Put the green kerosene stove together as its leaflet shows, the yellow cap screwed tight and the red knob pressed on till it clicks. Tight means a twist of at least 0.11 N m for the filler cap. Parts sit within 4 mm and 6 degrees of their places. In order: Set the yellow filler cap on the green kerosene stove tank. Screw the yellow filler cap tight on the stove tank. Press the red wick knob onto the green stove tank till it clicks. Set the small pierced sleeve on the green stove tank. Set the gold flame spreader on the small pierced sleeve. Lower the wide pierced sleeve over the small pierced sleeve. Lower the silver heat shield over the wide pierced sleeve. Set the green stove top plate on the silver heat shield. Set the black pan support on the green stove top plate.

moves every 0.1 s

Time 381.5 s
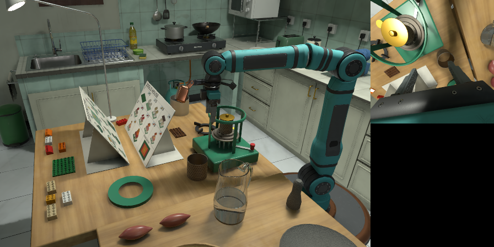C528 R525641526501600500513500401087

R462547453500513501533
R470556463500510501500
R477559472499506501500
R485556482
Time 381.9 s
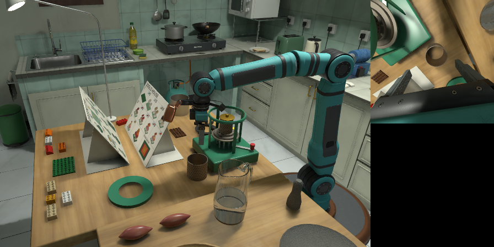C528 R515659514500600500502500400109

R491549489
R496538494
R498529497
R500521499
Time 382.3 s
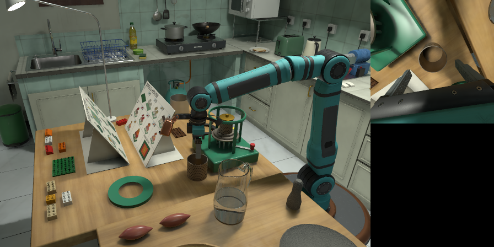C528 R513672512500600500502500400109

R500514500
R501508500
hold
R502501500
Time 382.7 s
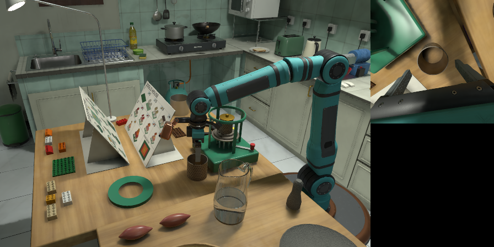C528 R513675512500600500502500400109

hold
hold
hold
R502506500
R503514499
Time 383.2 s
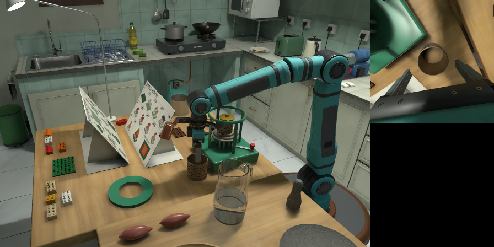C528 R513676512500600500502500400109

R504523498
R504528499
R503527499
R502522500
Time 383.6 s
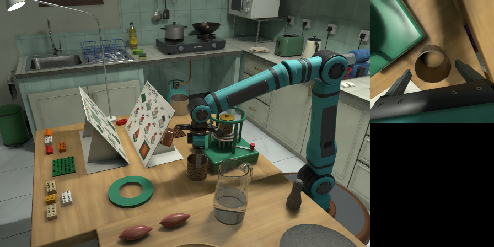C528 R514684511500600500502500400109

R501514500
hold
hold
hold
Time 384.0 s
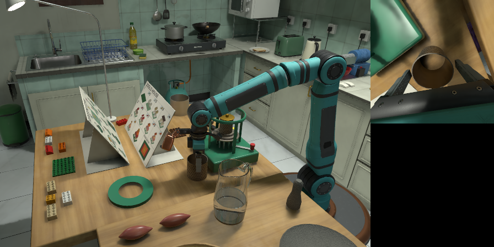C528 R514688511500600500502500400109

hold
R501499500500501500475
hold
hold
hold
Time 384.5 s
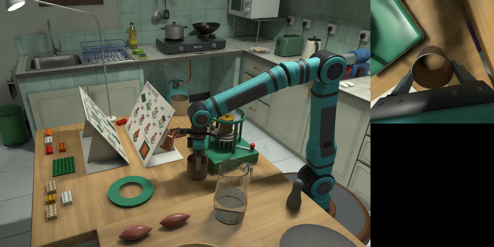C528 R513688511500600500501500400089

hold
R501499500500500500495
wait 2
R501488500500500500504
R501475500
R502457500
R503442500
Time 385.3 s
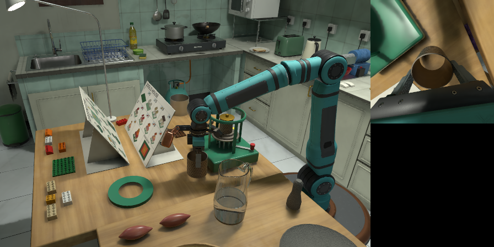C528 R513682511500600500501500400089

R504429500500502500500
R506421502500503500500
R509417506500504500500
R511417510500505500500
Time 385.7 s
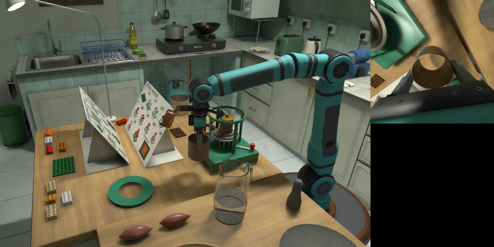C528 R515659512500600500498500400089

R516418517500506500500
R520421523501506500500
R527427532501506500500
R533434539500506500500
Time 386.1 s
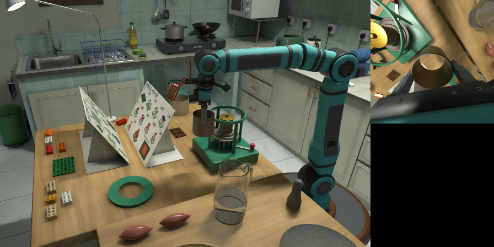C528 R520634518500600500492500400089

R541446547500505500500
R546459553500505500500
R549474556501504500500
R550488555501504500500
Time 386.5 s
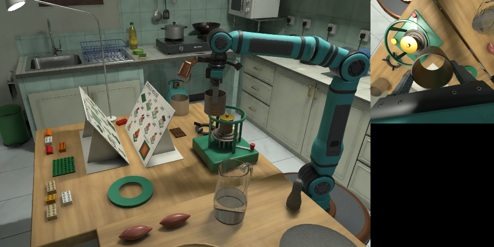C528 R534619534500600499486499401089

R545502549
R538511540
R527517529
R518519518
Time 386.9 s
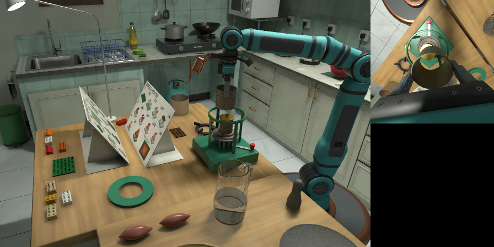C528 R546621548500600500484500401089

R510517510
R506513505
R503508502
R502504501
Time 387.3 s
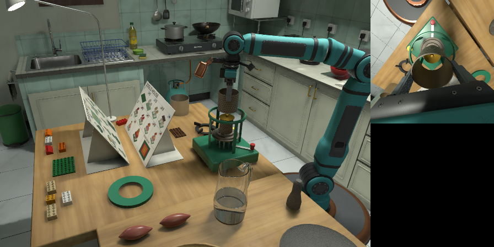C528 R548626551500600500484500401089

hold
hold
R501499500
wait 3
R502508500
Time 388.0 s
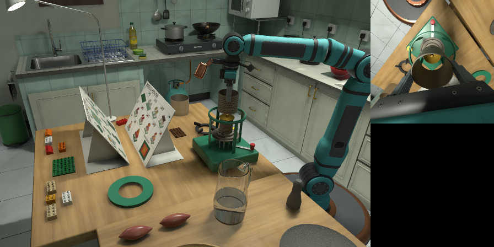C528 R548627551500600500484500401089

R501518500
R501530500
R501538500
R502542500
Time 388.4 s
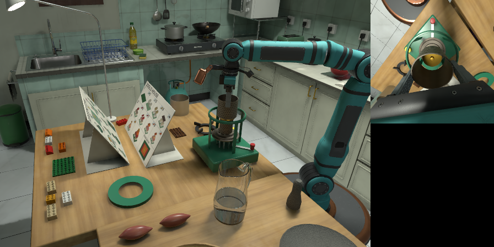C528 R548635551500600500484500401089

R502543500
R502541500
R501537500
R501529500
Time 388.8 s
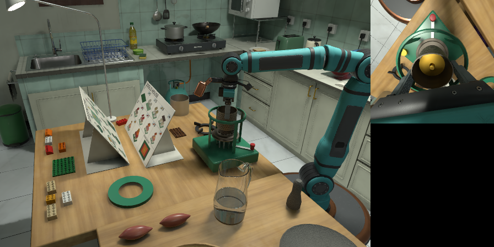C528 R548649551500600500484500401089

R501521500
R501515500
R502511500
R502507500
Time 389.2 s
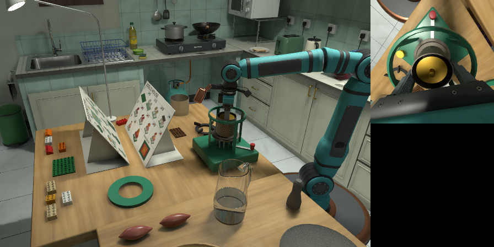C528 R548655551500600500484500401089

hold
hold
hold
R501501500500500500513
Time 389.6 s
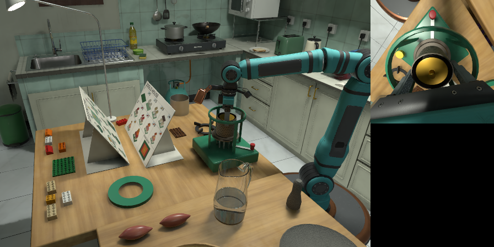C528 R548656551500600500484500401089

hold
hold
hold
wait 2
R501487501
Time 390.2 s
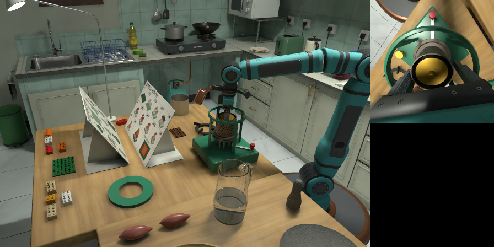C528 R548656551500600500484500401102

R501476501
R500463504
R497456508
R491454519
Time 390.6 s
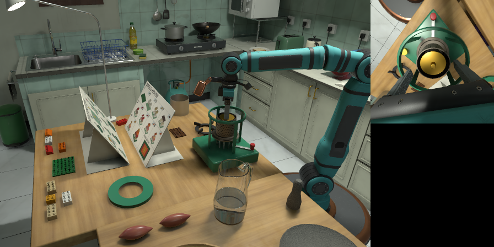C528 R548645552500600500484500401102

R485457531
R477465548
R471473561500500500472
R467481571
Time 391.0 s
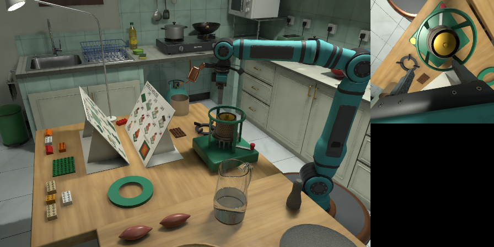C528 R540634567500600499484499401083

R465489575
R465495578
R465501578
R465505579
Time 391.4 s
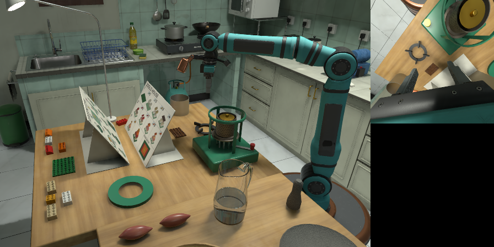C528 R528633592500600499484499401074

R466509579
R466512579
R467514578
R468517577
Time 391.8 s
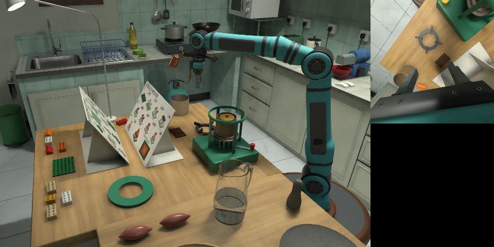C528 R517637617500600499484499401074

R468520577
R469523576
R469526575
R470530574
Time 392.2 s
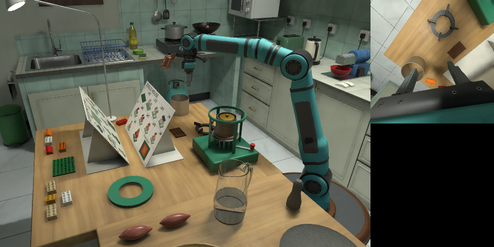C528 R506644641500600499484499401074

R470533572
R472537568
R475540563
R480540552
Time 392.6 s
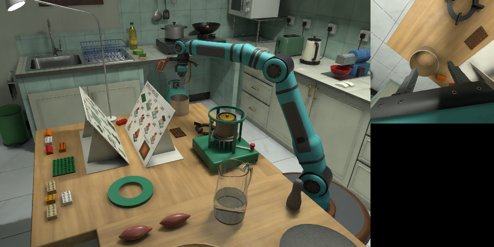C528 R497657663500600499484499401074

R485538540
R490534526
R495528516
R498522508
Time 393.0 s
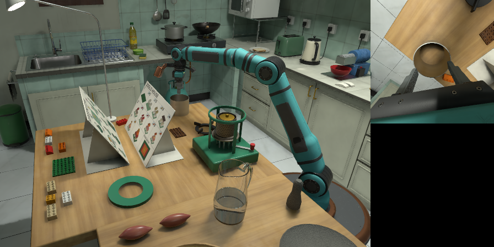C528 R493668672500600500484500401074

R500515504
R501509501
hold
hold
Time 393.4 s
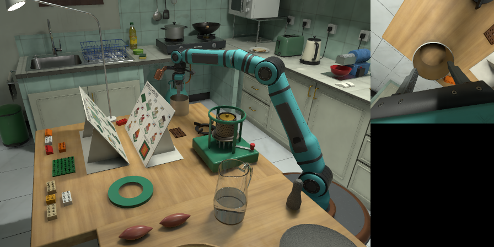C528 R493671672500600500484500401074

hold
R501499500
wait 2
R501506499
R500513498
R500521498
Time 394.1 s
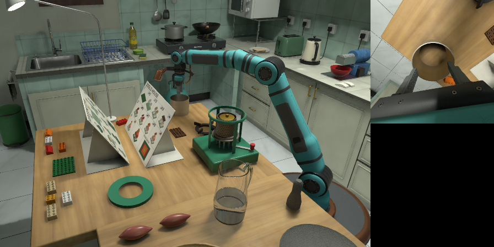C528 R493673672500600500484500401074

R500525499
R500524500
R501520500
R501512500
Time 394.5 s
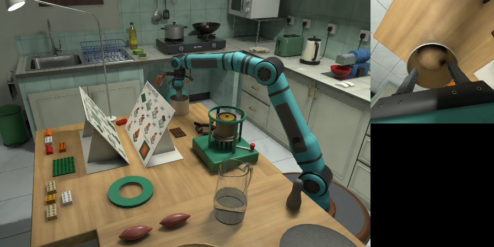C528 R492681672500600500484500401074

hold
hold
hold
hold
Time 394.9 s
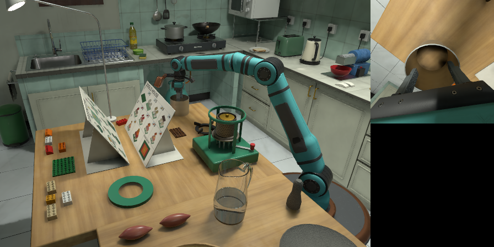C528 R493683672500600500484500401074

R501499500500500500524
hold
hold
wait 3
R501489500
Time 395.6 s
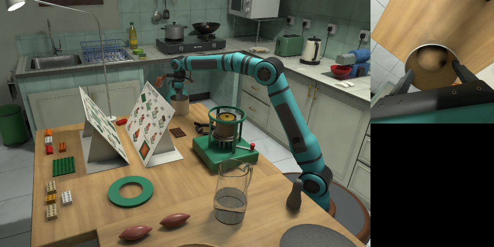C528 R493683672500600500484500401095

R502479499
R504468494
R508463487
R513458475
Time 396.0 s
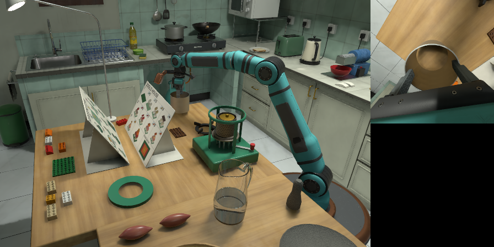C528 R493676670500600500484500401095

R518453464
R523449453
R526448446
R528450442
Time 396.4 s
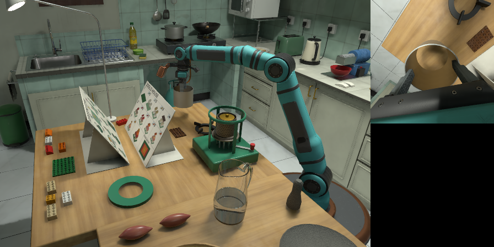C528 R499661657500600500484500401095

R530451440
R530453439
R531455438
R531457436
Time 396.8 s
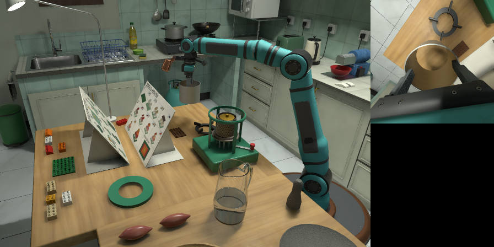C528 R508646637500600500484500401095

R531459436
R532460434
R532461434
R533463433
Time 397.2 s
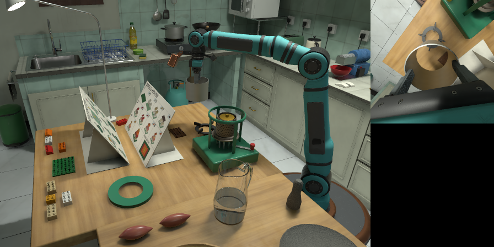C528 R518634616500600500484500401095

R533464433
R533466433
R533467432
R533470431
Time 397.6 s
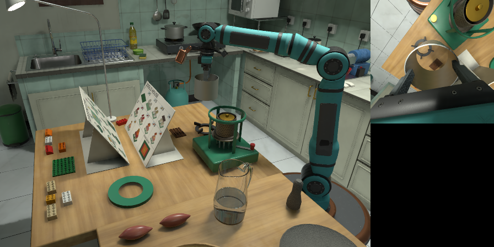C528 R528623595500600500484500401095

R534472430
R534476429
R534479429
R532485433
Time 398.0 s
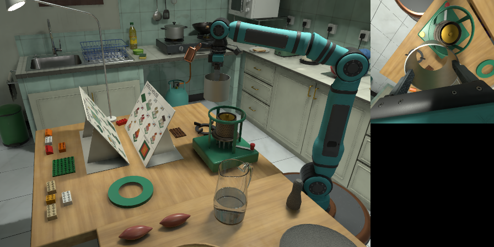C528 R539615572500600500484500401095

R529492440
R524501451
R519509463
R513515475
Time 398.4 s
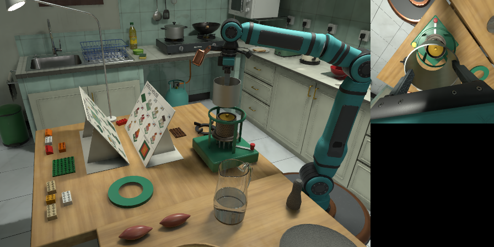C528 R547615554500600500484500401095

R508518485
R504516493
R502512497
R501507499
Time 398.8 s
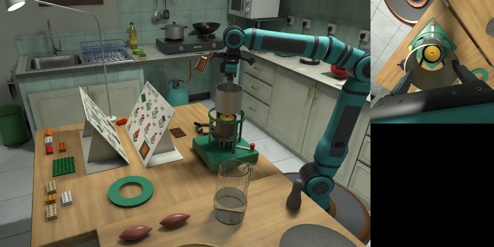C528 R548620551500600500484500401095

hold
R502501500
hold
hold
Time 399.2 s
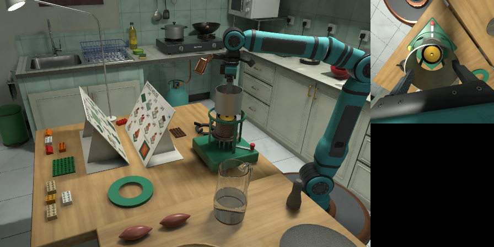C528 R548622551500600500484500401095

hold
R500508501
R500519501
R500531501
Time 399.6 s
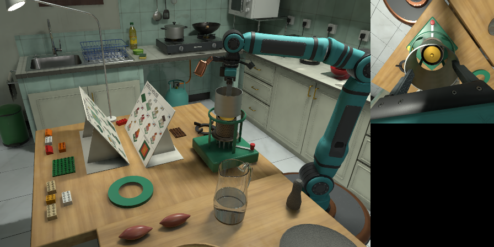C528 R548625551500600500484500401095

R501539501
R501543501
R501545500
R501544500
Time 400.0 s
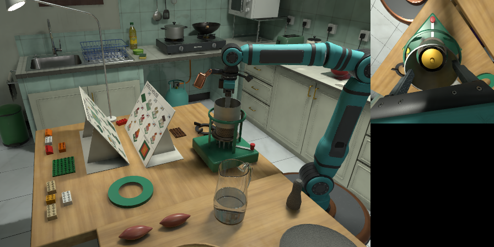C528 R548640551500600500484500401095

R502540500
R502532500
R502523500
R502516500
